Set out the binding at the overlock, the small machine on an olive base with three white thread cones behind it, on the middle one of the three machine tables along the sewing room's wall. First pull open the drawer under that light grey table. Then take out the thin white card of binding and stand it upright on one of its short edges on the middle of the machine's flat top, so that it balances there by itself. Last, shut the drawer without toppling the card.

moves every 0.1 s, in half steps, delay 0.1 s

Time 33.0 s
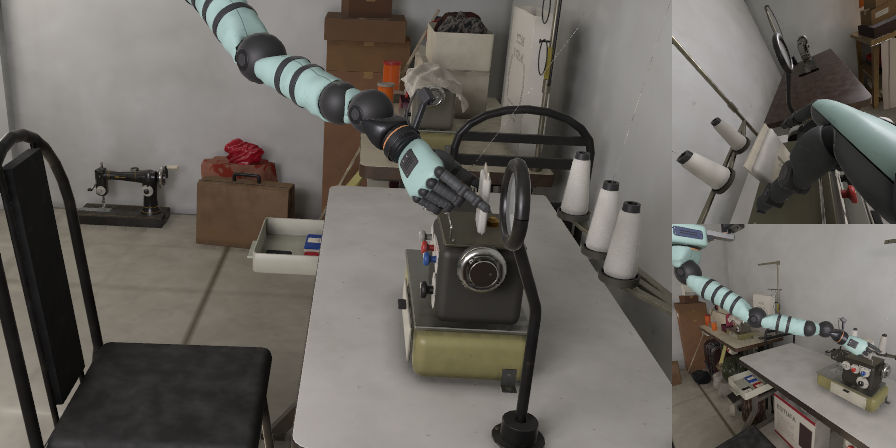C521 R559595536586550489484507402069t515488623i525600626m505543573r489540565l473538558e466560632

R497498500m500500501
R493496501
R484492504
R479486506
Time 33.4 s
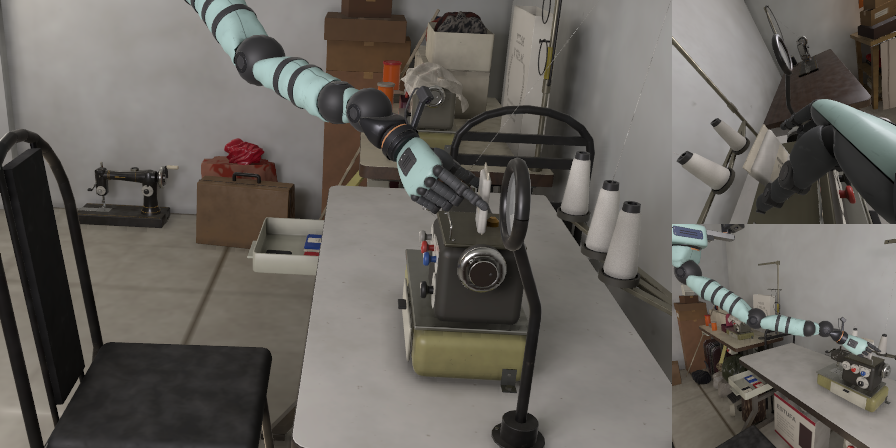C521 R558594536586550489484507402068t515488623i525598627m505543574r489540566l473538559e466561633

R470482509
R461478511
R450476517
R444472522t500501500
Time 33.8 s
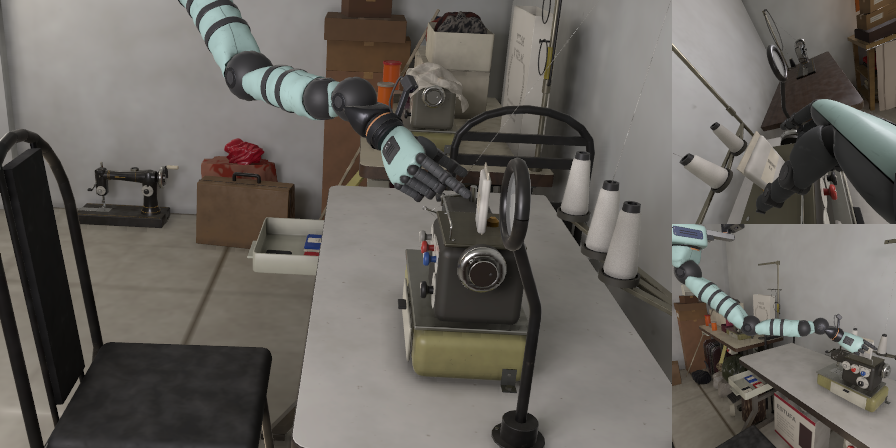C521 R551590538586550489483507402068t515488623i525598627m505543574r489540566l473538559e460569636

R443474526
R445474524t500502501
R455478520
R467484514
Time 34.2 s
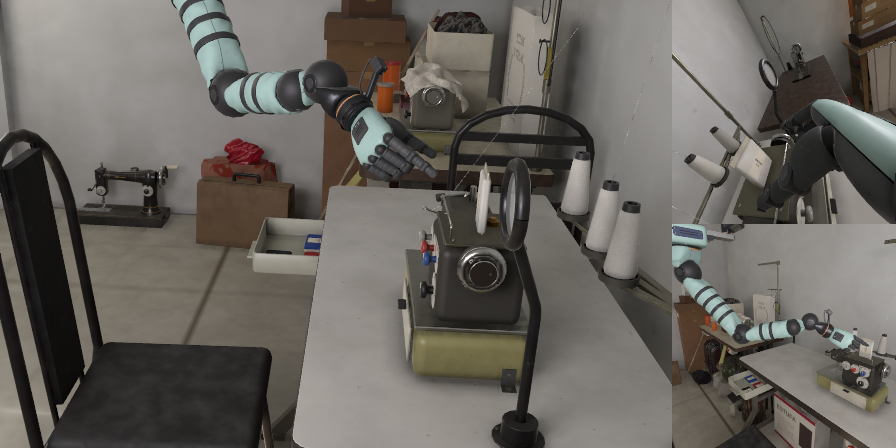C521 R538584544586550489483507402066t515489623i525598627m505543574r489540566l473538559e452579642

R481492509
hold
hold
hold
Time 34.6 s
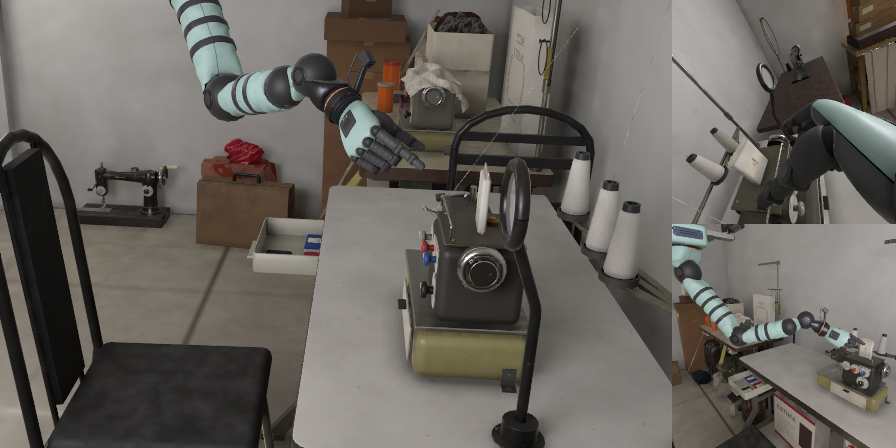C521 R535582546586550489483507402065t515490624i525598627m505543574r489540566l473538559e449582643

R500500500
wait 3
R497500500
hold
R500500500
hold
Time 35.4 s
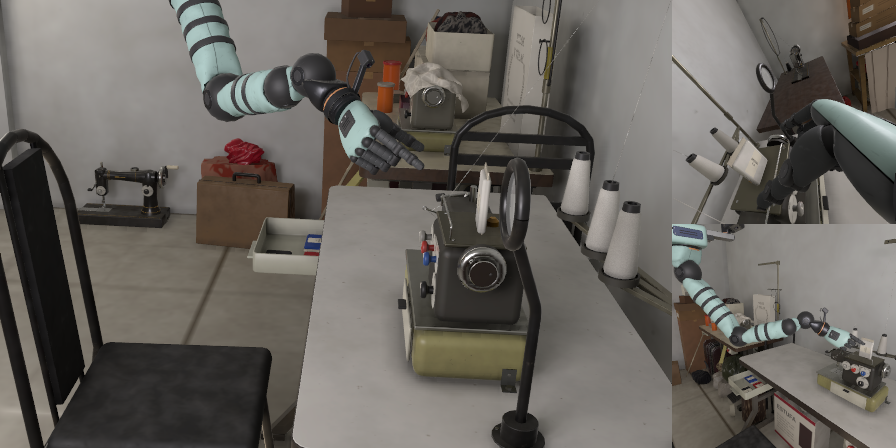C521 R535582546586550489484507402065t515490624i525598627m505543574r489540566l473538559e448582643

B499501500
B495505500
B488513500
B479522500
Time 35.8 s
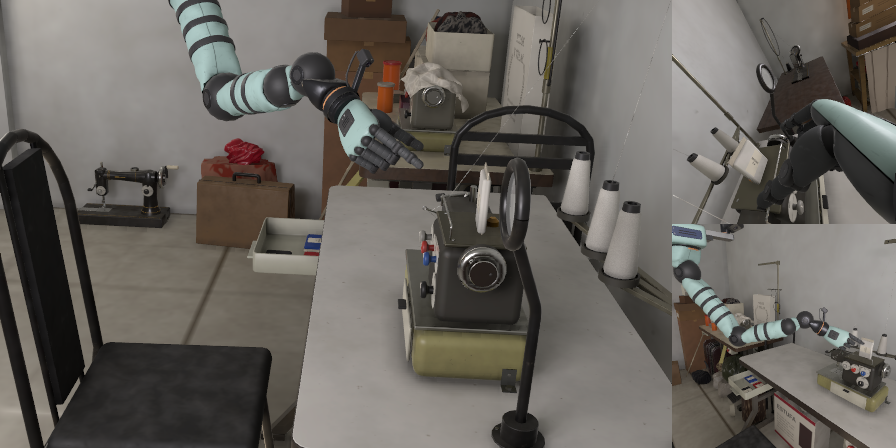C521 R534582547586550489484507402065t515490624i525598627m505543574r489540566l473538559e448582644

B471530500
B465537499
B461542499
B458545500
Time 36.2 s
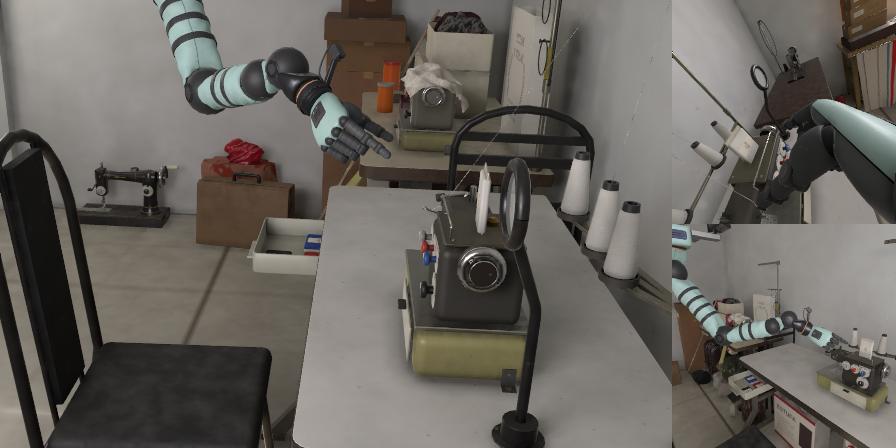C521 R521582561586550489483507402065t515490624i525598627m505543574r489540566l473538559e437582657

B457546500
B458545500
B460542500
B464538499
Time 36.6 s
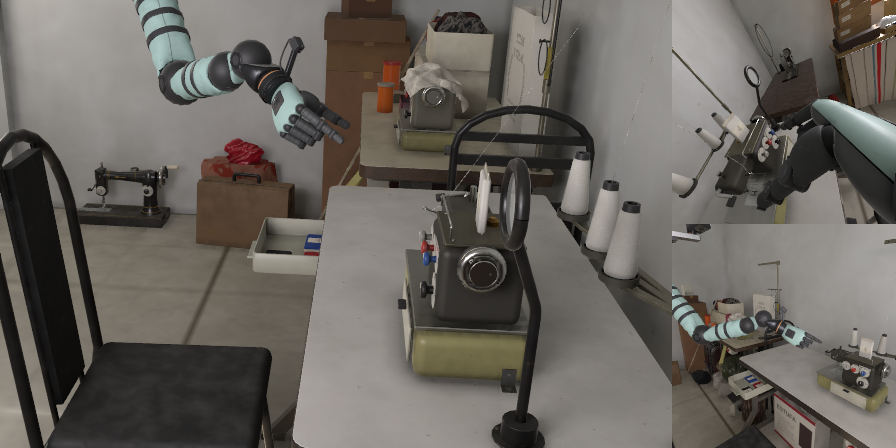C521 R503583583586550489483507402065t515490624i525598627m505543574r489540566l473538559e419582678

B470532499
R501498499 B478524500
B486515500
B494506500
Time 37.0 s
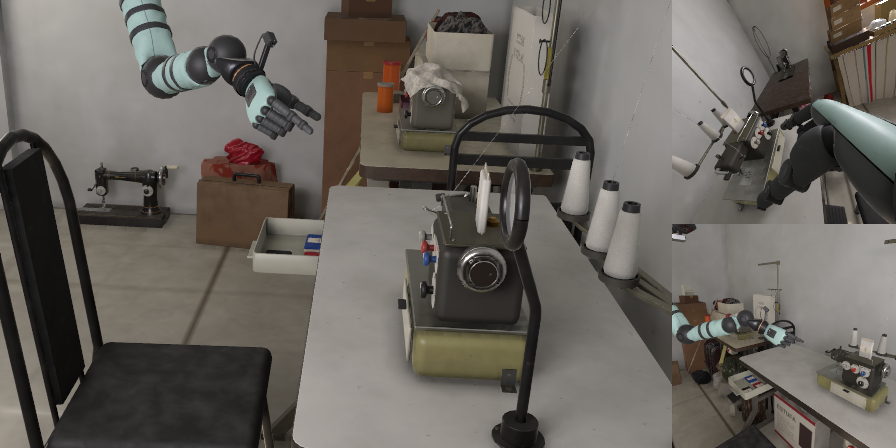C521 R491583596586550489483507402065t515490624i525598627m505543574r489540566l473538559e405582693

hold
hold
R493512504498498504500 B500501500
R483530508494494508500
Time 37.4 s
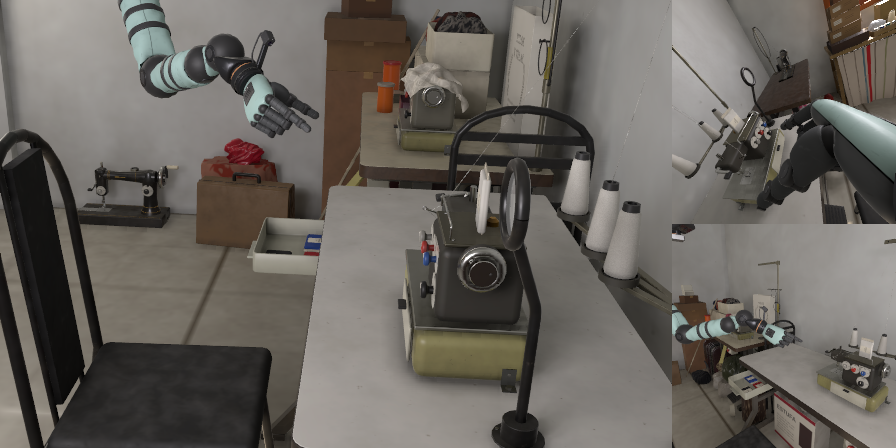C521 R490582596586550489483507402065t515490624i525598627m505543574r489540566l473538559e404582694

R468552516490488515500
R458568520487484521500
R450582528485480525500
R445590535484478526500
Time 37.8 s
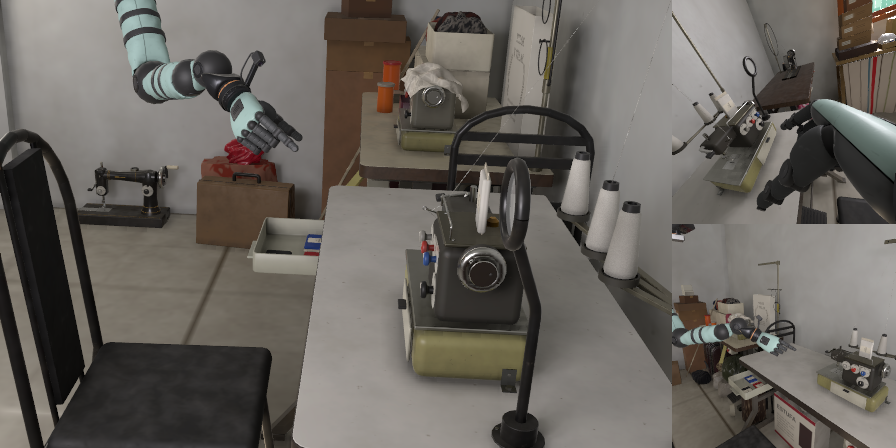C521 R482595601579560492493497400065t515490624i525598627m505543574r489540566l473538559e399586698

R441590539484476526500
R442590543485476525500
R443588548484476524500
R444584555484474524500
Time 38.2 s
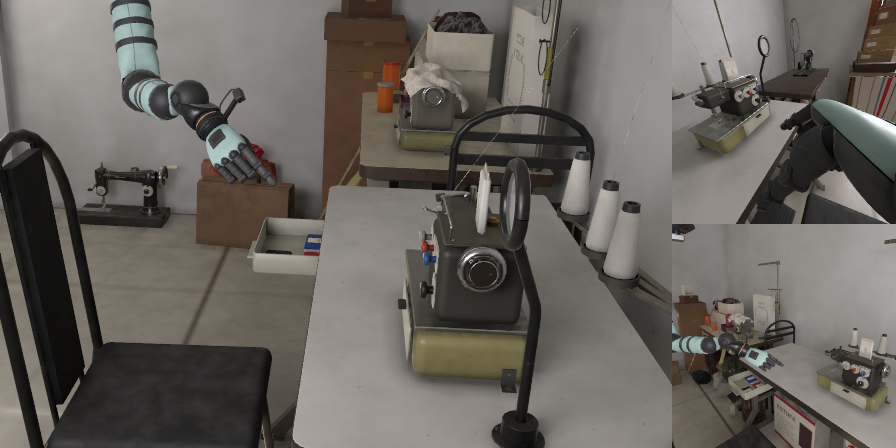C521 R469616610567575497512485402065t515490624i525598627m505543574r489540566l473538559e390593706

R444582560485474522500
R444580563485474522500
R445576568484472521500
R448574573484470518500
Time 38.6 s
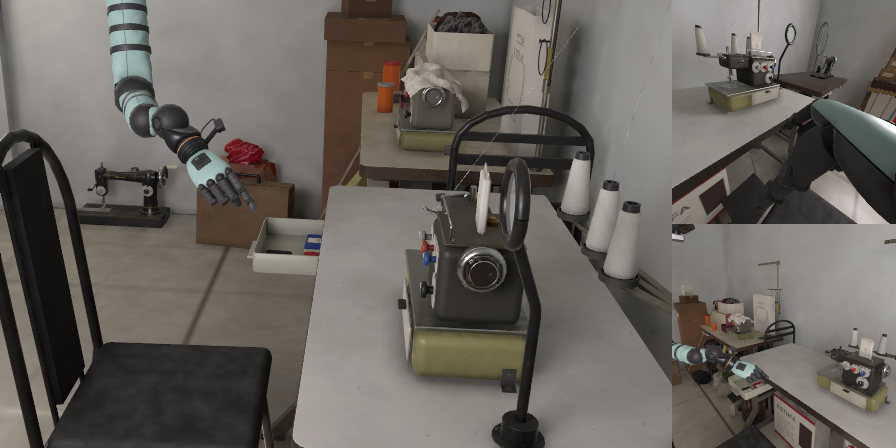C521 R456634624553585499535477409065t515490624i525598627m505543574r489540566l473538559e382599718

R451570579485470516500
R452566583485472516500
R455562589484472515500
R457558595483470514500
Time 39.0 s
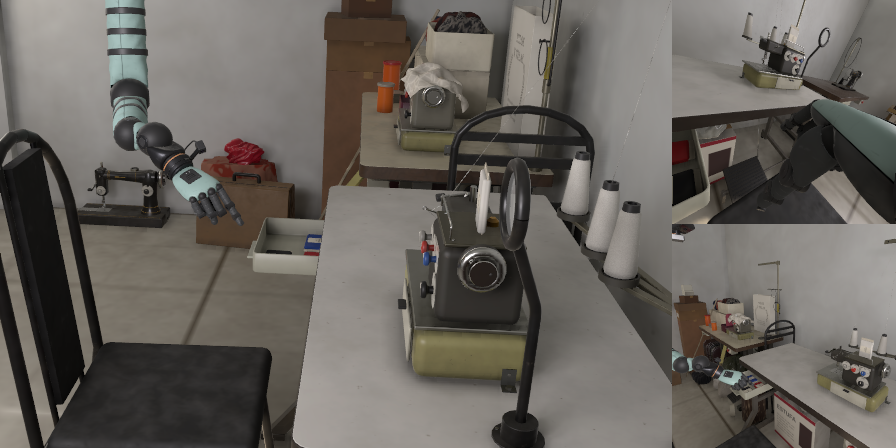C521 R445649642541591498557473422065t515490624i525598627m505543574r489540566l473538559e375603731

R461552599483468511500
R467546602483468508500
R472540608481468506500
R478536611480470505500
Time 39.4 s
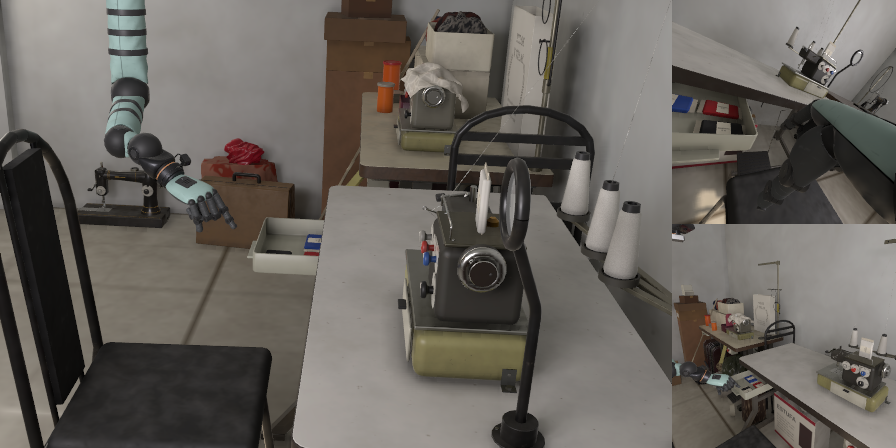C521 R437660664535594494576468443065t515490624i525598627m505543574r489540566l473538559e372604748

R484532606481472504500
R490530594484474501500
R496538569489482500500
R503548544492488500500
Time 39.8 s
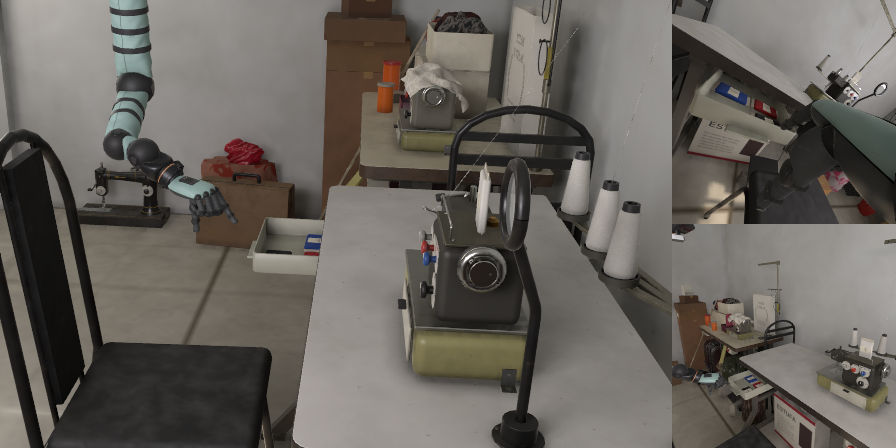C521 R434668686535593488586463464065t515490624i525598627m505543574r489540566l473538559e371602763

R508560520
R511564506
R516560499
R521550499
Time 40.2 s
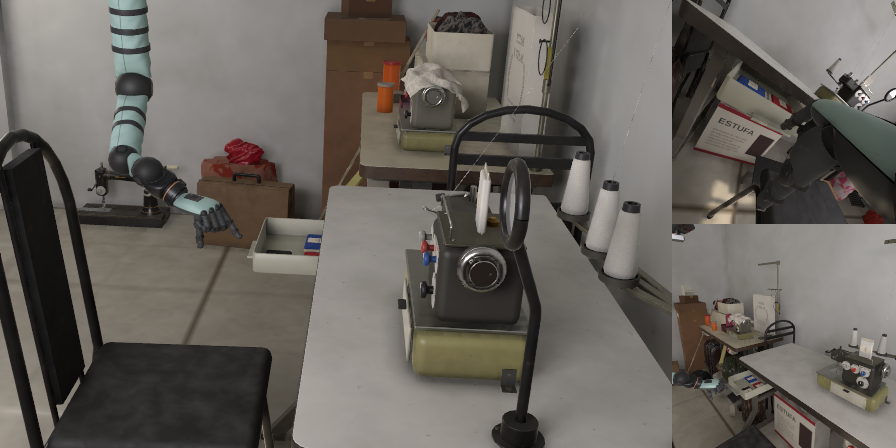C521 R435679690535593487587462468065t515490624i525598627m505543574r489540566l473538559e370603763

R535534497
R551518499
R565506499
R576502500i501507498
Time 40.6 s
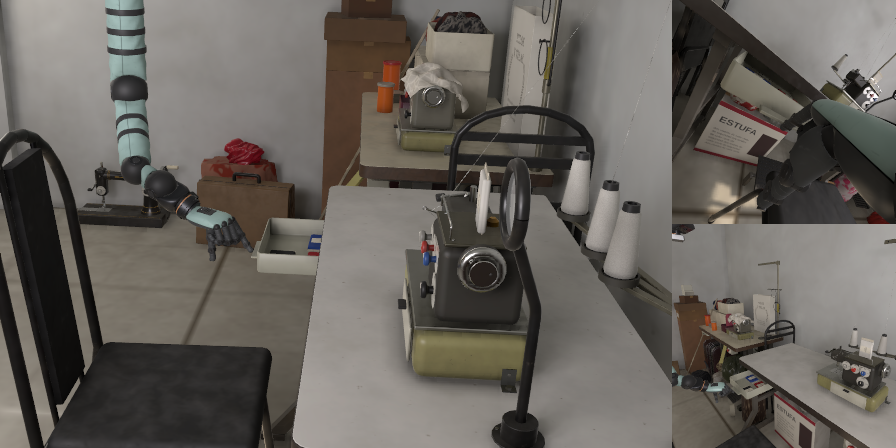C521 R443687689535593487587463468065t515490624i525596627m505543574r489540566l473538559e369604756

R585498497i501509497
R589496496i501510497
R591496497i501510496
R591498497i501511496
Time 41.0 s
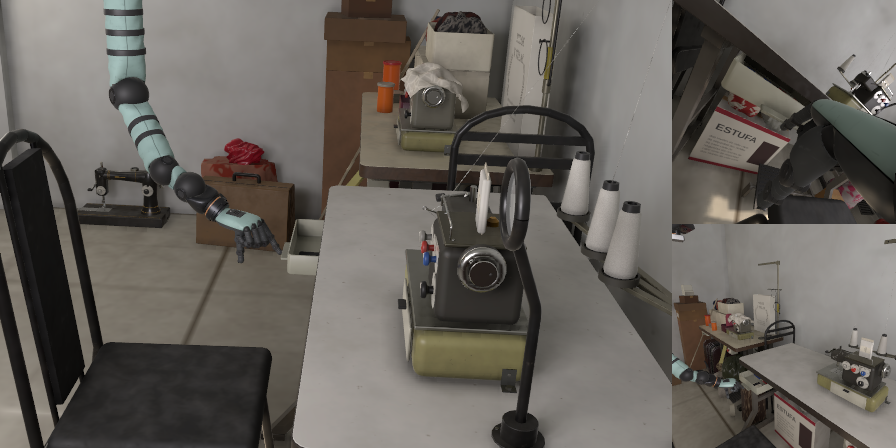C521 R463688689535593487587463468065t515490624i525598627m505543574r489540566l473538559e371604747

R584498498i501510496
R575496498i501510496
R561496498i501511496
R547498497
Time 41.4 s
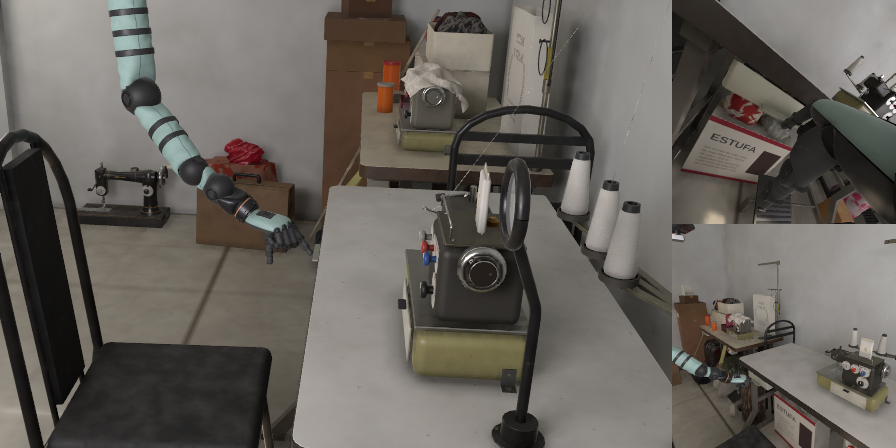C521 R480688688535593487587463468067t515490624i525600626m505543574r489540566l473538559e381603738

R531500498i501509496
R520500501
R514500500
R514500500i501508496
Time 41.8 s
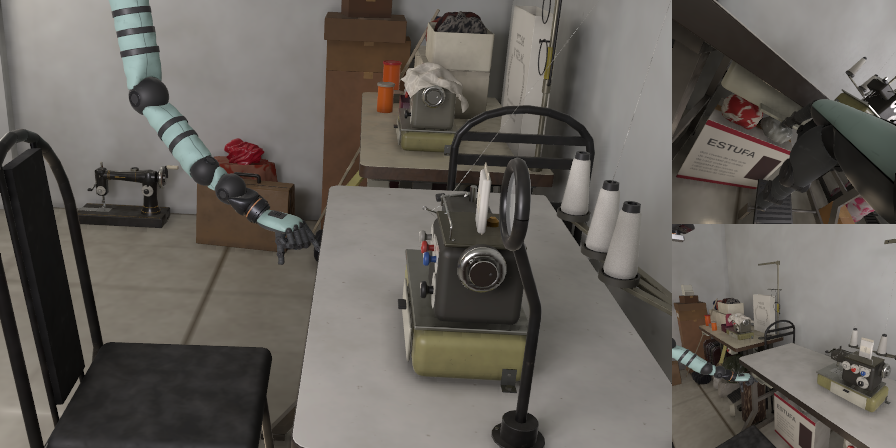C521 R486687688535593487587462468067t515490624i526602626m505543574r489540566l473538559e387602735

Ri501510495
Ri501512494
Ri502514494
Ri502515493
Ri502516493
R504498502i502515493
R496494501i502515493
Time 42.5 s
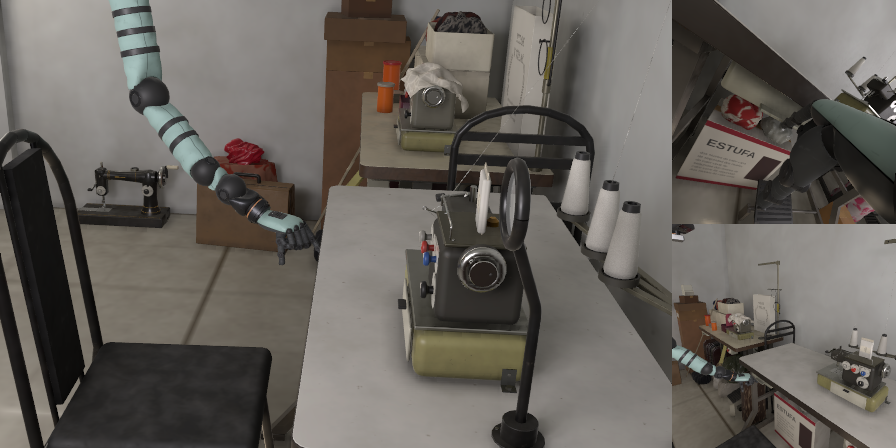C521 R486688688535593487587462467067t515490624i525601626m505543574r489540566l473538559e387602735

R477488502
R460482504i501511494
R442478508i500497501
R435468509i499492503
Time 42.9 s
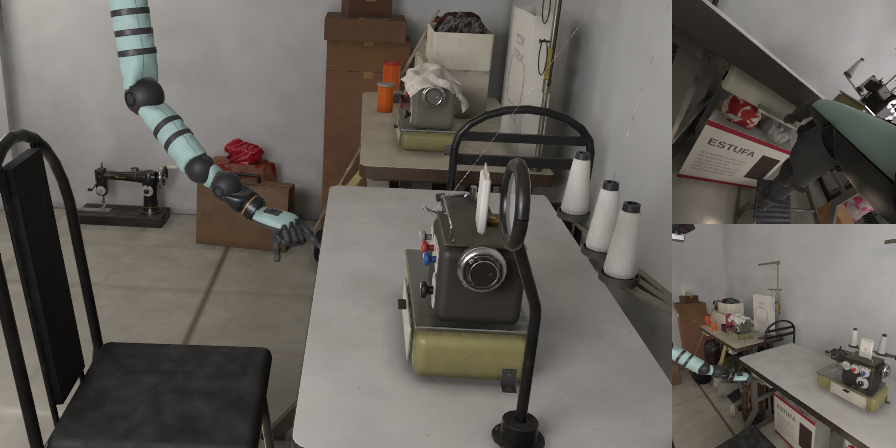C521 R482685688535593487587462468072t515490624i527611622m505543574r489540566l473538559e381603739

R440462509i499493503
R449464510
R463472507
R474482505
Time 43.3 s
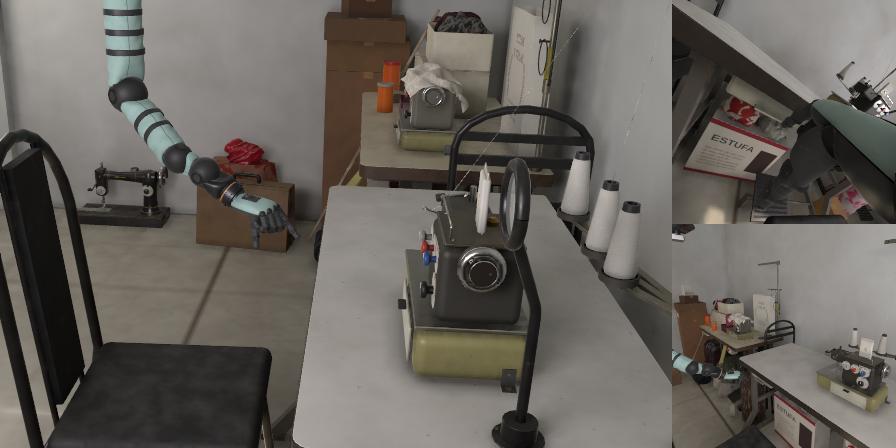C521 R469677691535593487587463468068t515490624i526602626m505543574r489540566l473538559e369604749

R489490502
Ri500499500
R501500499
hold
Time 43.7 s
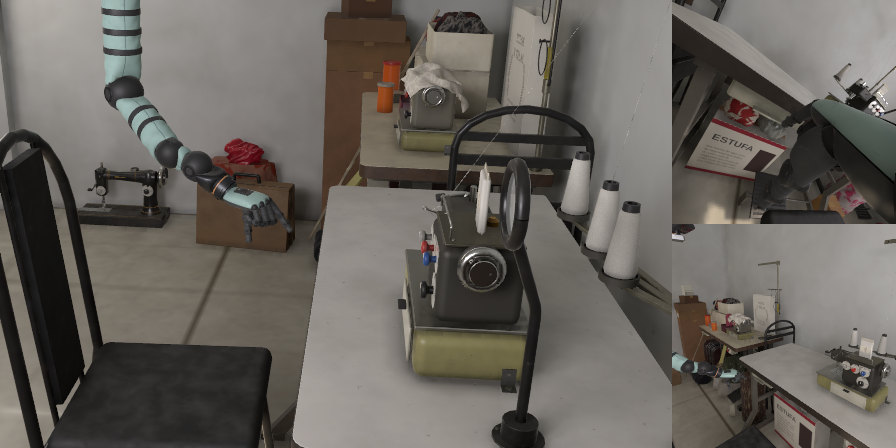C521 R465675691535593487587463468068t515490624i526602625m505543574r489540566l473538559e366604752

hold
hold
hold
R499502499
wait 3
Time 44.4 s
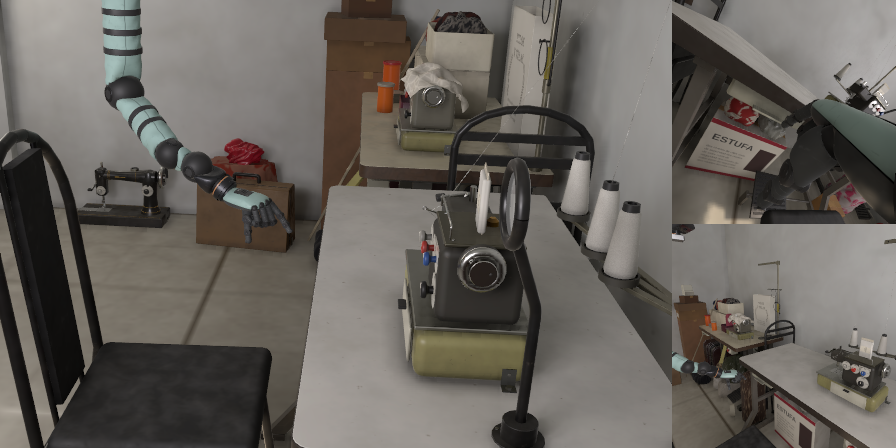C521 R465675691535593487587463468067t515490624i526602625m505543574r489540566l473538559e367604752

hold
hold
hold
hold
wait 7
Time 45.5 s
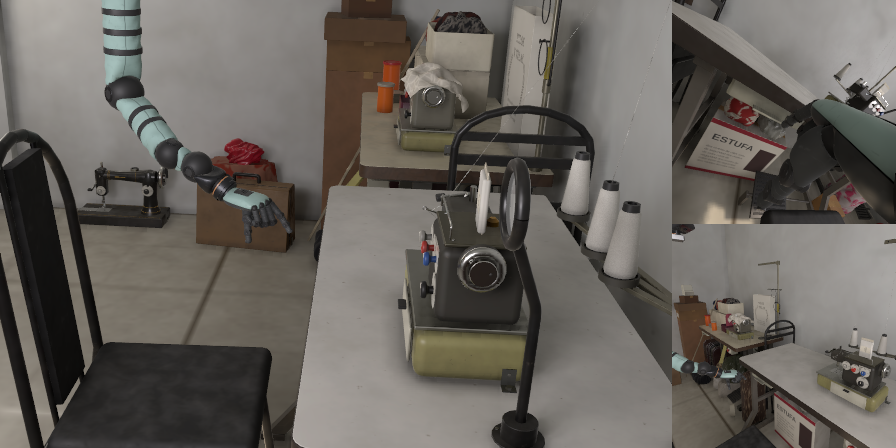C521 R465675691535593487587463468067t515490624i526602625m505543574r489540566l473538559e367604752

hold
hold
hold
hold
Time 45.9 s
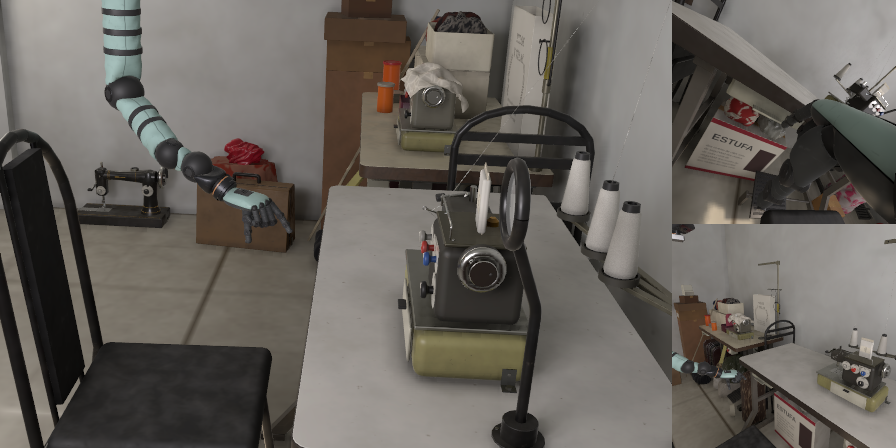C521 R465675691535593487587463468067t515490624i526602625m505543574r489540566l473538559e367604752

done
